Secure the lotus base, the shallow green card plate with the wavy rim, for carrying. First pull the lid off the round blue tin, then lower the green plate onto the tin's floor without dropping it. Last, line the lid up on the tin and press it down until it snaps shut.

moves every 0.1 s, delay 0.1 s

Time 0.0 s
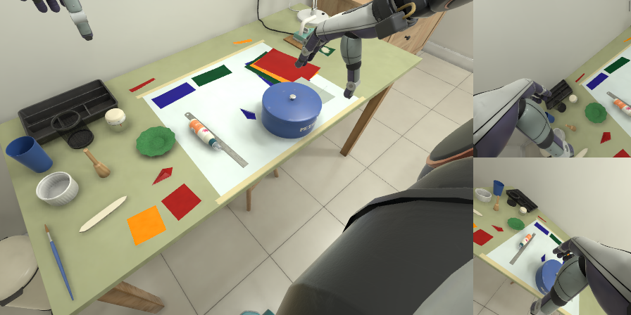C554 R540570348500600500438500579093t515490622i521603619m504605623r487605619l472601598e589462287 L438543349500600500562500421093t515510622i521397619m504395623r487394619l472398598e404517265

hold
R500503504500501500500t500504500i500497501m500496500r500496500l500498501
R501507510500503500500t500507500i500494502m500493500r500493500l500495503
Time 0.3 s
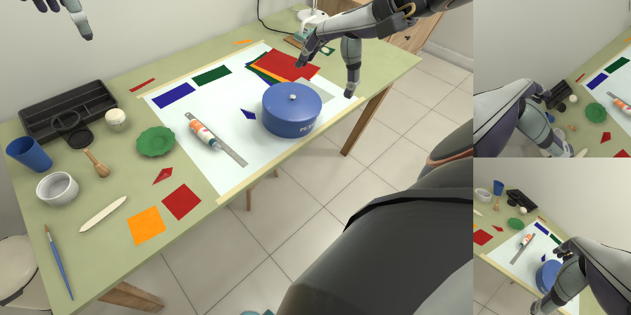C554 R541571349500600500439500579093t515491622i521603619m504604623r487604620l472601599e590463288 L438543349500600500562500421093t515510622i521397619m504395623r487394619l472398598e404517266

R502515519500506500500t500510500i500491503m500490500r500490500l500493504
R502522528500509500500t500510500i500490503m500489500r500490500l500493503
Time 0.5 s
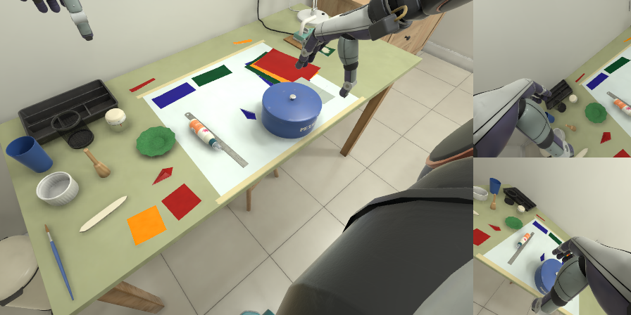C554 R541574353500600500442500582085t515497622i521597621m504598623r488598620l472597601e592467292 L438543349500600500562500421093t515510622i521397619m504395623r487394619l472398598e404517266

R503528535500511500500t500511500i500490502m500489500r500490500l501493503
R504531540500512500500t500511500i500489501m500489500r500490500l501493503
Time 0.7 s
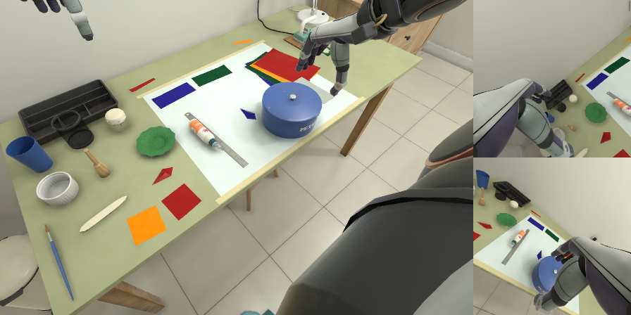C554 R542580360500600499449501586072t515504622i521591622m504591623r488591620l472592603e596475300 L438543349500600500562500421093t515510622i521397619m504395623r487394619l472398598e404517265

R503532541501513500500t500510500i500489501m500489500r500489500l500494502 L500499499
R503533541501513500500t500507500i500489500m500489500r500489500l500493502
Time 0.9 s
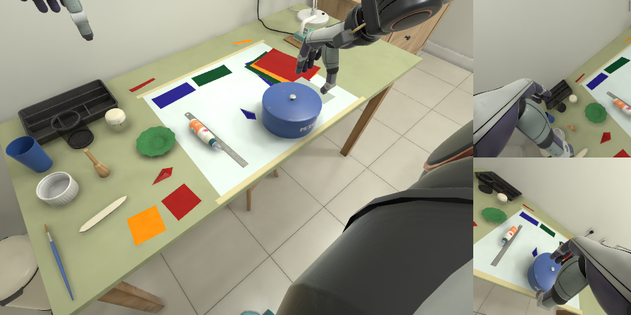C554 R542588369500600499458501591058t515510622i521583623m504584623r488585620l472588605e598484307 L438543349500600500562500421093t515510622i521397619m504395623r487394619l472398598e404517265

R503533541501512500500t500506500i500490500m500489500r500489500l500492502
R503532542501512500500t500505500i500493500m500495500r500495500l500493502
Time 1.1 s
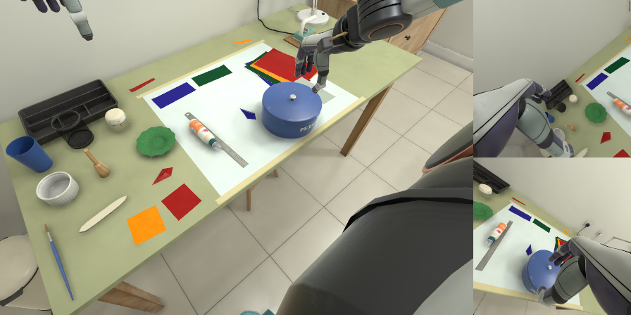C554 R543595379500600499466501594047t515514622i521577623m504577623r488578620l472583606e599495314 L438543348500600500562500421093t515510622i521397619m504395623r487394619l472398598e404517265

R503532542501513500500t500506500i500498500m500496500r500496500l500493502
R503532542501513500500t500498500i500498500m500499500l500499500
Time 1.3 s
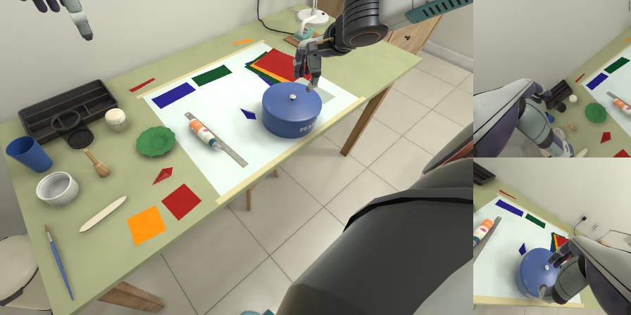C554 R544602388500600499476501597041t515518622i521574623m504574623r488575620l472579607e600507318 L438543348500600500562500421093t515510622i521397619m504395623r487394619l472398598e404517265

R504532542501513499500t501508498i500492499m500495499l500497500
R505532542501514499500t500498500i500499500m500499500
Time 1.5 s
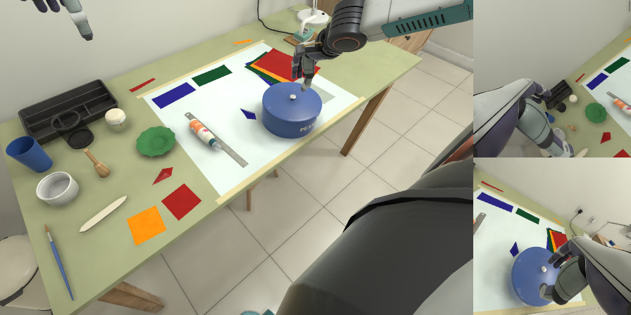C554 R545609397500600499485501599038t515518622i521571623m504573623r488574620l472578607e601526320 L438543348500600500562500421093t515510622i521397619m504395623r487394619l472398598e404517265

R504532535501513500500t500502500
R501532526501511500500t500503500i500501500m500501500
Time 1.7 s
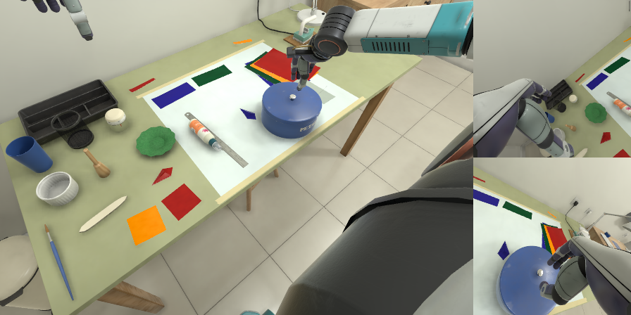C554 R546617405500600499496501600037t515519622i521572623m504572623r488574620l472576607e598545320 L438543348500600500562500421093t515510622i521397619m504395623r487394619l472398598e404517265

R500527516502508499500t500503500i500502500m500501500
R500520507502505499500i500501500
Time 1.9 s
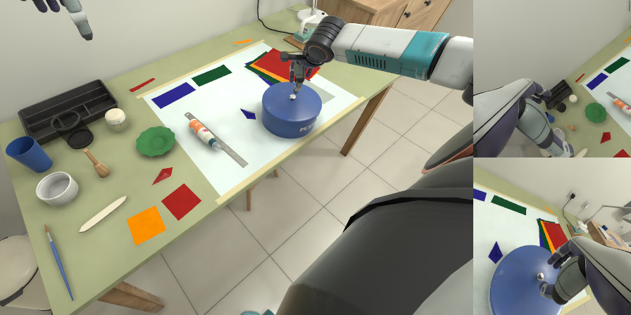C554 R546623409500600499502501600035t515522622i521572623m504572623r488574620l472576607e594555320 L438543348500600500562500421093t515510622i521397619m504395623r487394619l472398598e404517265

R500512503501503500500
R499505501
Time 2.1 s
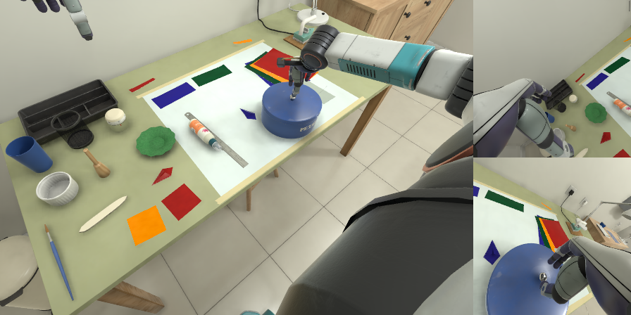C554 R546627409500600499505501600036t515522622i521573623m504573623r488574620l472576607e593558320 L438543348500600500562500421093t515510622i521397619m504395623r487394619l472398598e404517265

R500501500
hold
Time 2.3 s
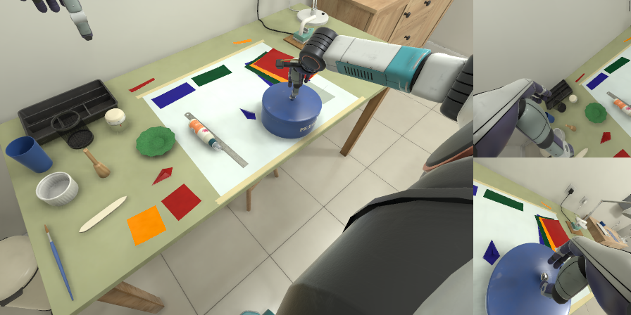C554 R546627409500600499505501600036t515522622i521573623m504573623r488574620l472576607e593558320 L438543348500600500562500421093t515510622i521397619m504395623r487394619l472398598e404517265

L501499499
R500499500
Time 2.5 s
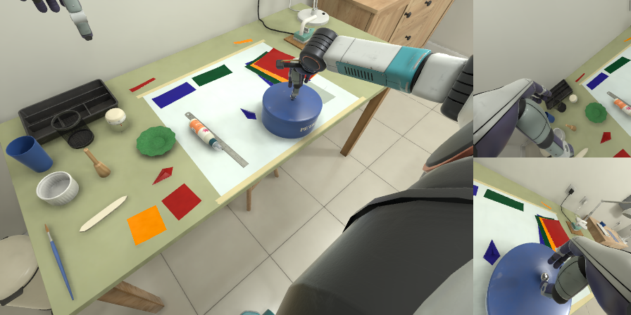C554 R546627410500600500505500600036t515522622i521573623m504573623r488574620l472576607e593558320 L438543349500600500562500421093t515510622i521397619m504395623r487394619l472398598e404517266

L500500500
L500500500
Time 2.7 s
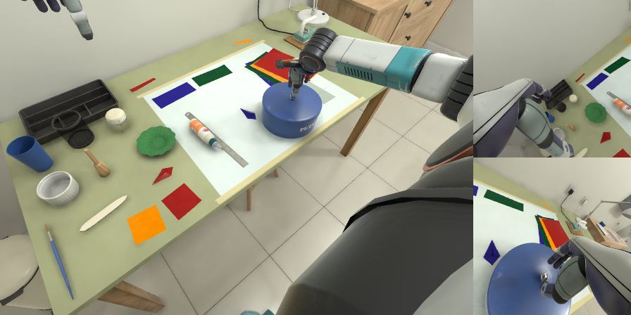C554 R546627410500600500505500600036t515522622i521573623m504573623r488574620l472576607e593558320 L438543349500600500562500421093t515510622i521397619m504395623r487394619l472398598e404517265

R501499499
hold
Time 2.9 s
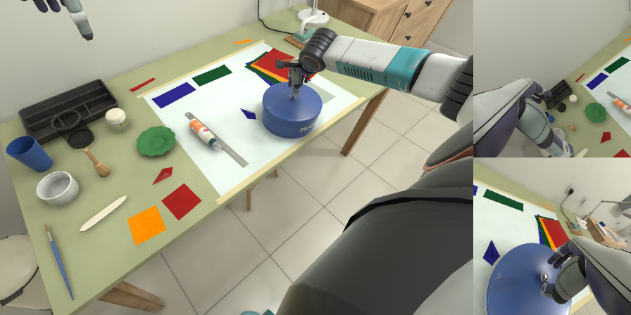C554 R546627410500600500505500600036t515522622i521573623m504573623r488574620l472576607e593558320 L438543349500600500562500421093t515510622i521397619m504395623r487394619l472398598e404517266

R500501499t500502500i500498500m500498500r500497500l501497501
R501508499t500503500m500499500
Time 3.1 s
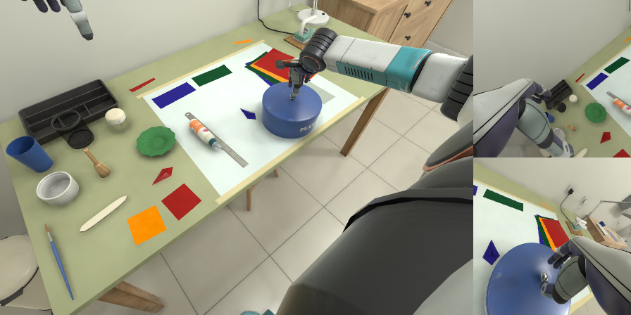C554 R546627410500600500505500600035t515522622i521572623m504572623r488573620l472575607e593558320 L438543349500600500562500421093t515510622i521397619m504395623r487394619l472398598e404517265

R503515498t500510498i500494499m500497499
R502517498t500501500i500499500m500499500
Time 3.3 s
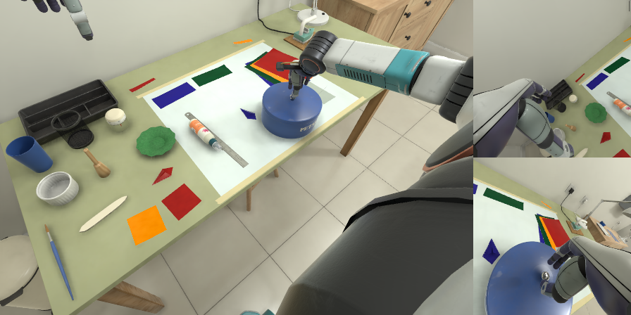C554 R547631409500600500505500600029t515526622i521570623m504571623r488571620l473573608e592560320 L438543348500600500562500421093t515510622i521397619m504395623r487394619l472398598e404517265

R500514499e497505500
R500507500
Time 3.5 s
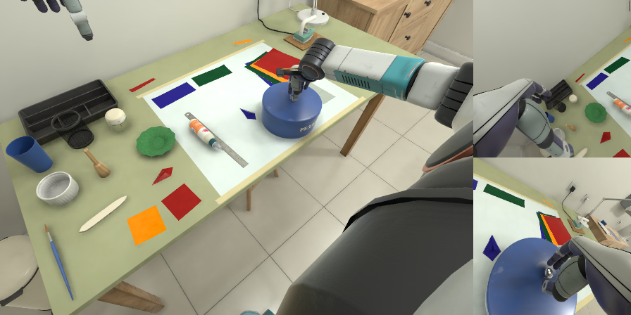C554 R547634409500600499505501600029t515526622i521570623m504570623r488571620l473573608e591561320 L438543348500600500562500421093t515510622i521397619m504395623r487394619l472398598e404517265

hold
L500499500
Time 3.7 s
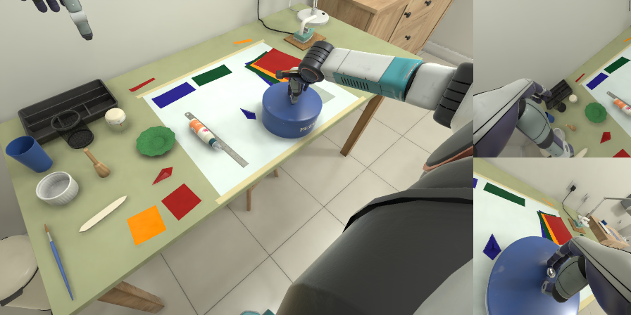C554 R547634409500600500505500600030t515525622i521570623m504571623r488571620l473573608e591561320 L438543348500600500562500421093t515510622i521397619m504395623r487394619l472398598e404517265

hold
Rt500501500i500497500m500498500r500497500l500501500
Rt500504500i500495500m500495500r500494500l500498500
Ri500494500r500494500
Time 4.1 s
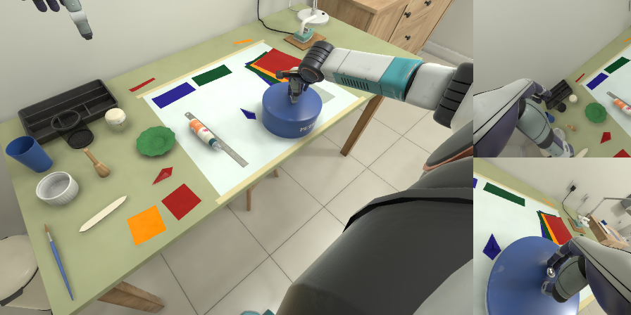C554 R547634409500600500505500600029t515525622i521569623m504569623r488569620l473573608e591561320 L438543349500600500562500421093t515510622i521397619m504395623r487394619l472398598e404517265

Rt500504500i500494499m500495500r500494500l500497500
Rt499504500i500494499m500495500r500494500l500497500
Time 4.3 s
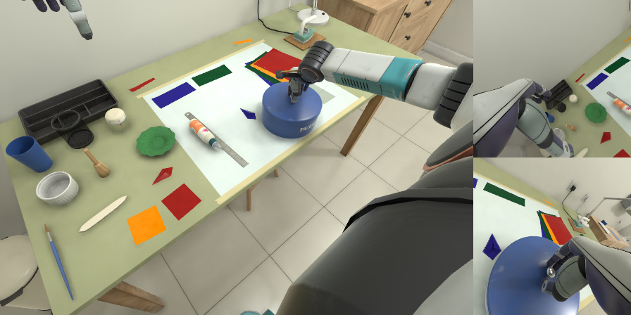C554 R547634409500600500505500600022t516528622i521565623m504566623r488565620l473571608e591561320 L438543349500600500562500421093t515510622i521397619m504395623r487394619l472398598e404517265

Rt499504500m500495500r500494500l500497500
Rt500504500i500502500m500495500r500494500l500496500
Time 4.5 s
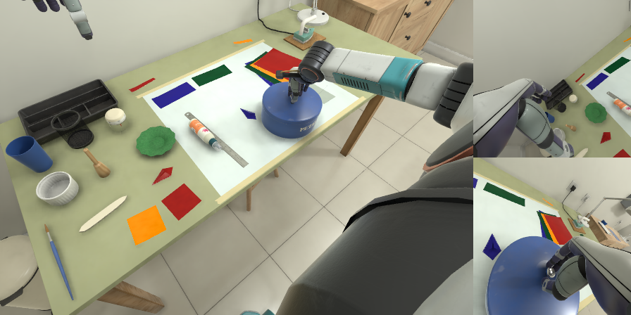C554 R547634409500600500505500600018t515530622i521562623m504563623r488561620l473569608e591561320 L438543349500600500562500421093t515510622i521397619m504395623r487394619l472398598e404517265

Rt500505500m500499500r500494500
Rt500505500r500494500l500495500
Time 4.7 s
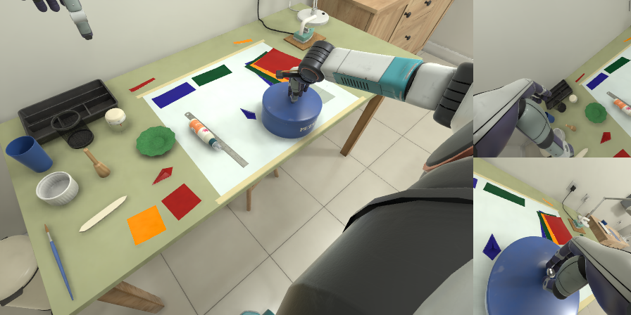C554 R547634409500600500505500600016t515531622i521563623m504562623r488557620l473567608e591561320 L438543349500600500562500421093t515510622i521397619m504395623r487394619l472398598e404517265

Rt500505498i500498500m500497499r500501500l500493500
Rt501512495i499494499m500494498
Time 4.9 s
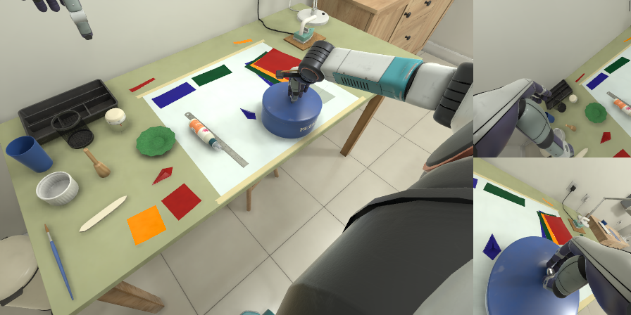C554 R547634409500600500505500600016t515532623i521564623m504563623r488554620l473564608e591561320 L438543349500600500562500421093t515510622i521397619m504395623r487394619l472398598e404517266

Rt502518492i499490498m500492497
hold
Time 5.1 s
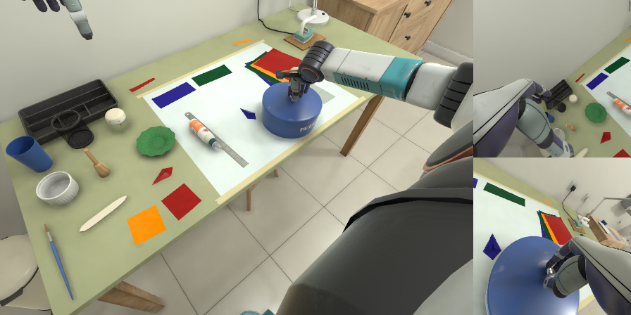C554 R547634409500600500505500600014t515533622i521562622m504561623r488557620l473560608e591561320 L438543349500600500562500421093t515510622i521397619m504395623r487394619l472398598e404517265

Rt501512496i500496499m501494498
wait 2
R500499500i500495499m500495498
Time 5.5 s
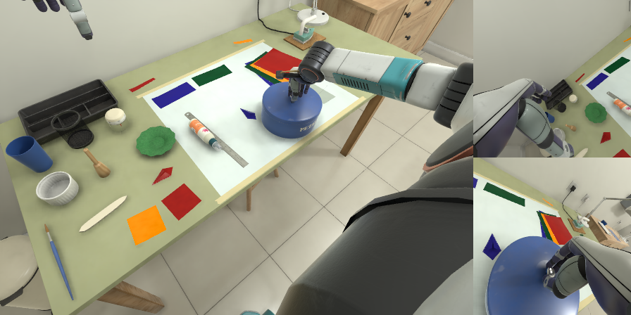C554 R547634409500600500505500600013t515533622i521562622m504561623r488557620l473559608e591561320 L438543349500600500562500421093t515510622i521397619m504395623r487394619l472398598e404517265

R500495500
R500488500
R500478499
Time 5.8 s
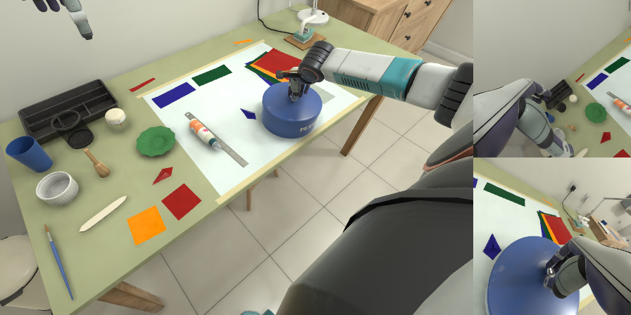C554 R547633409500600500505500600013t515534622i521562623m504561623r488557620l473559608e592560320 L438543349500600500562500421093t515510622i521397619m504395623r487394619l472398598e404517265

R497472495
R486475482m501494498
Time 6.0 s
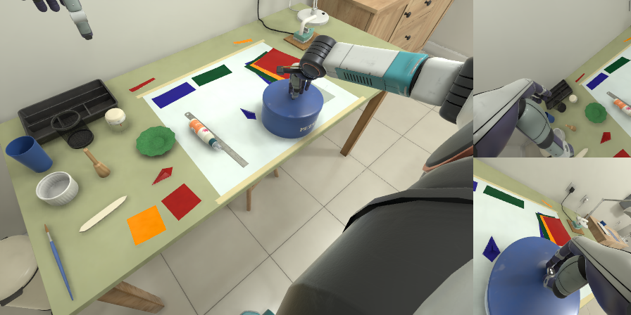C554 R547628409500600500505500600013t515534622i521562623m504561623r488557620l473559608e594556320 L438543349500600500562500421093t515510622i521397619m504395623r487394619l472398598e404517265

R476483467t501514494i499493498
R470492459t501516494i499492498m501493497
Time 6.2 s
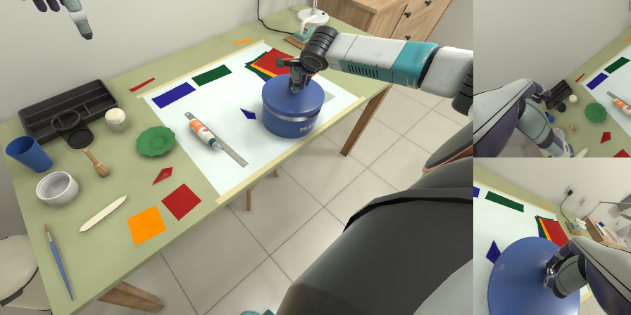C554 R543623404500600500505500600013t515534622i521562623m504561623r488557620l473559608e596553319 L438543349500600500562500421093t515510622i521397619m504395623r487394619l472398598e404517265

R468497457i499491498
R467499456500500500500t501516494m500492497
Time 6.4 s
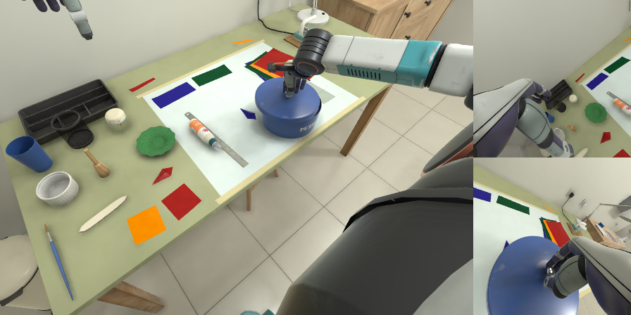C554 R536622395500600500505500600013t515534621i521562623m504561623r488557620l473559608e597553318 L438543349500600500562500421093t515510622i521397619m504395623r487394619l472398598e404517266

R468500456
R468501456
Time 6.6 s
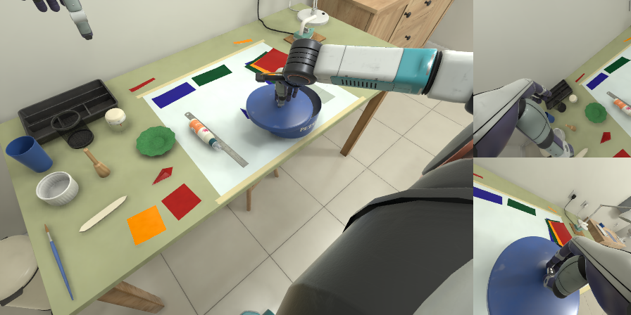C554 R528622385500600501505499600012t515534621i521562623m504561623r488557620l473559608e597556317 L438543349500600500562500421093t515510622i521397619m504395623r487394619l472398598e404517265

R469505457
R474519465e487528494
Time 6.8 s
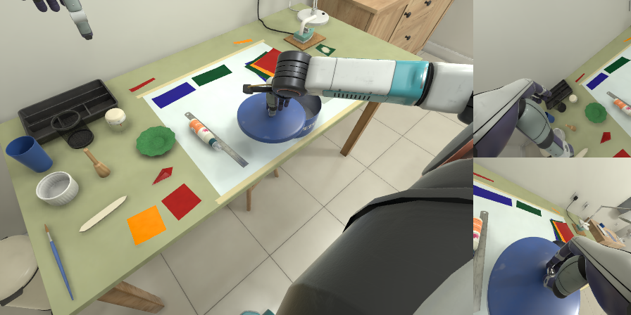C554 R521622375500600501505499600012t515534621i521562623m504561623r488557620l473559608e595561316 L438543349500600500562500421093t515510622i521397619m504395623r487394619l472398598e404517266

R481535475e486531491
R490546486e487530489
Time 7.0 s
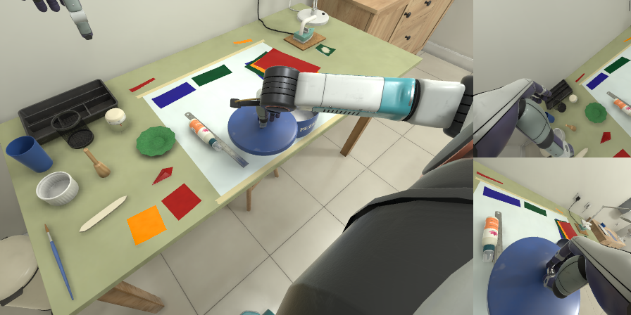C554 R516628369500600500505500600012t515534621i521562623m504561623r488557620l473559608e591568315 L438543349500600500562500421093t515510622i521397619m504395623r487394619l472398598e404517266

R497549494
R501541498
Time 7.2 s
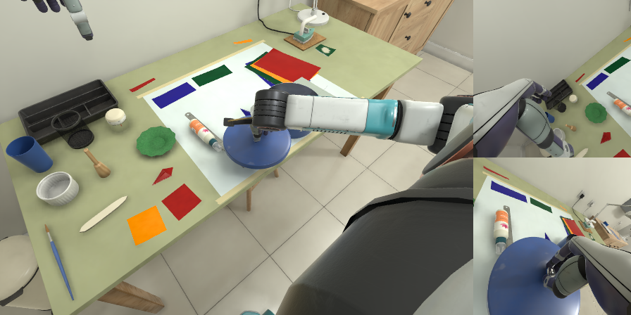C554 R514639366500600500505500600012t515534621i521562623m504561623r488557620l473559608e589574312 L438543349500600500562500421093t515510622i521397619m504395623r487394619l472398598e405517265

R501531500
R499521501
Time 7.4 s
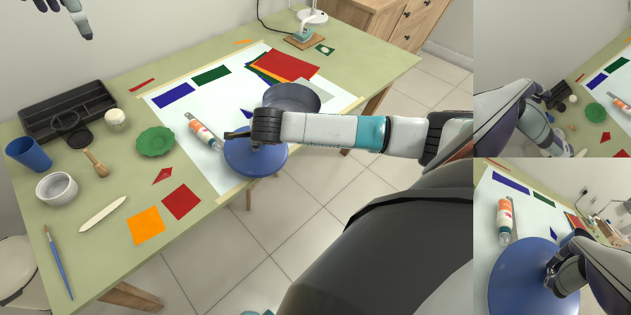C554 R514647366500600500505500600012t515534621i521562623m504561623r488557620l473559608e587578310 L438543349500600500562500421093t515510622i521397619m504395623r487394619l472398598e404517265

R499512500
R500505499
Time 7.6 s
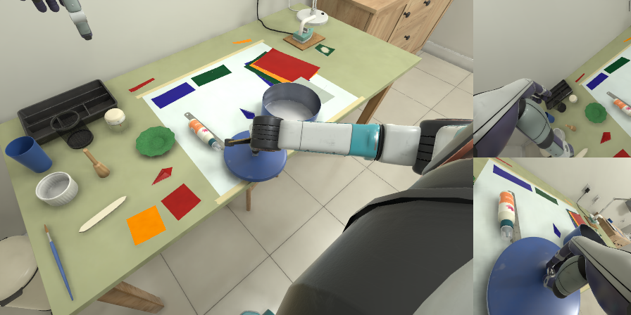C554 R514652366500600500505500600012t515534621i521562623m504561623r488557620l473559608e586579309 L438543349500600500562500421093t515510622i521397619m504395623r487394619l472398598e404517265

hold
Rt500516494
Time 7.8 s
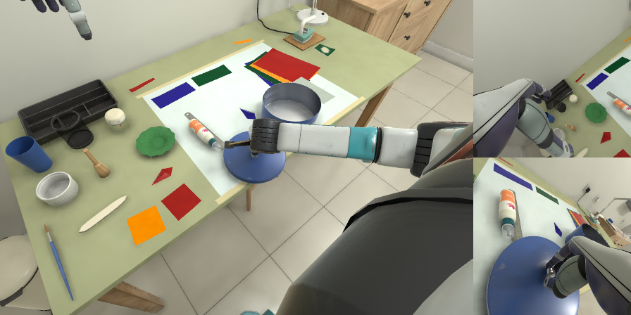C554 R514652367500600500505500600012t515534622i521562623m504561623r488557620l473559608e586580309 L438543349500600500562500421093t515510622i521397619m504395623r487394619l472398598e404517265

hold
hold
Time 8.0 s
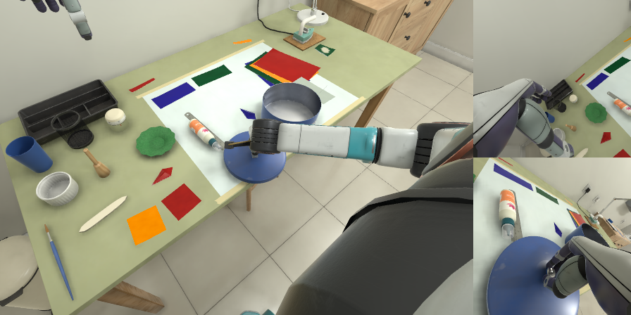C554 R514652366500600500505500600012t515534622i521562623m504561623r488557620l473559608e586580309 L438543349500600500562500421093t515510622i521397619m504395623r487394619l472398598e404517265

Ri500495499
Rt499507498i500504500m501498498r500501500
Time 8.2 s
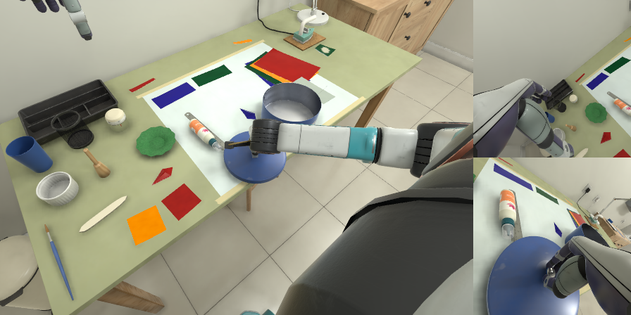C554 R514652366500600501505499600012t515534622i521562623m504561623r488557620l473559608e586580309 L438543349500600500562500421093t515510622i521397619m504395623r487394619l472398598e404517265

Rt498484505i501529499m500518501r500509501l499505500
Rt501448498i501553488m500550494r498541499l495524498
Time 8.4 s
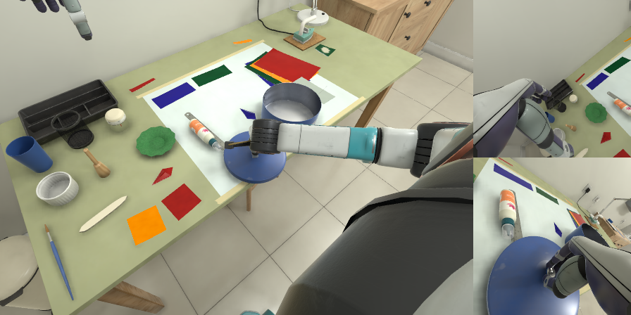C554 R514652366500600500505500600014t515534622i521565623m504562623r488558620l473559608e586580309 L438543349500600500562500421093t515510622i521397619m504395623r487394619l472398598e404517265

Rt503438490i500560476m500559486r499560489l494547487
Rt502444485i499537481m500546482r501559479l495552474
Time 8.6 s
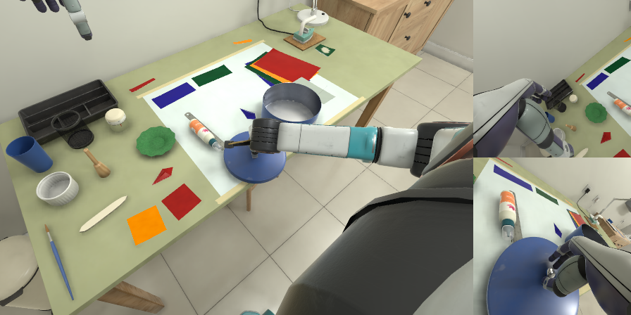C554 R514651367500600500505500600076t515508626i522603618m504595622r486584622l469575607e586580309 L438543349500600500562500421093t515510622i521397619m504395623r487394619l472398598e404517265

Rt497470483i499513490l499538473
R501499500t498487489i500505495l502517483
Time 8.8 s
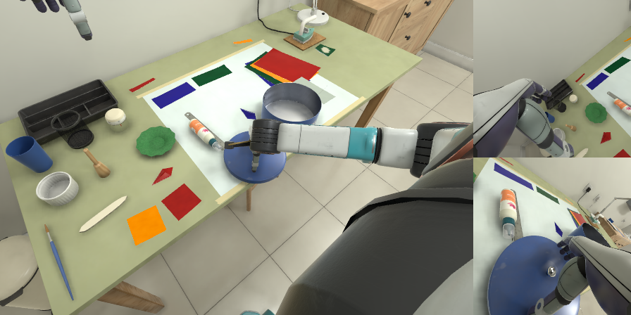C554 R514652366500600500505500600093t517472614i521627603m504624609r487623607l466612591e586580309 L438543349500600500562500421093t515510622i521397619m504395623r487394619l472398598e404517265

Rm500506495r500505495l503505494
Rt501498497l501503495
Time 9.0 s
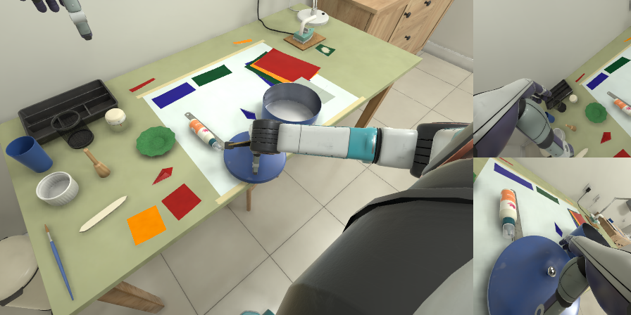C554 R514652366500600500505500600093t515464607i521629601m504628606r488631601l468621580e586580309 L438543349500600500562500421093t515510622i521397619m504395623r487394619l472398598e404517265

R500498500t500499499
R500492499
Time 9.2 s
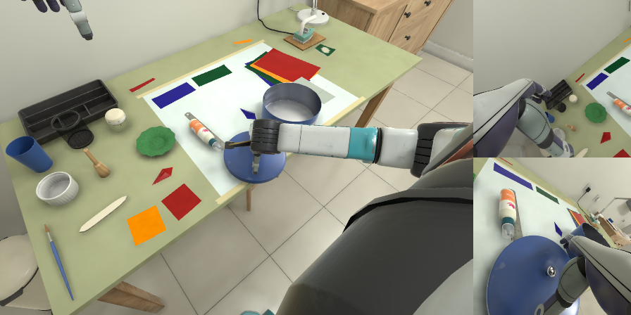C554 R514652366500600500505500600093t515463605i521630600m504632603r488632599l468623578e586580309 L438543349500600500562500421093t515510622i521397619m504395623r487394619l472398598e404517265

R499484500
R498473501
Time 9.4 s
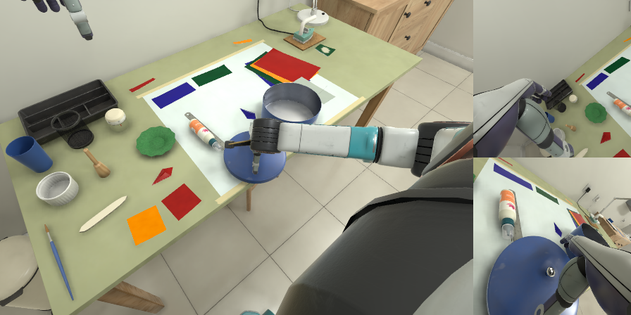C554 R514650366500600500505500600093t515463605i521630599m504632603r488632599l468624576e587578310 L438543349500600500562500421093t515510622i521397619m504395623r487394619l472398598e404517265

R493463502e502486511
R480463503e490496513
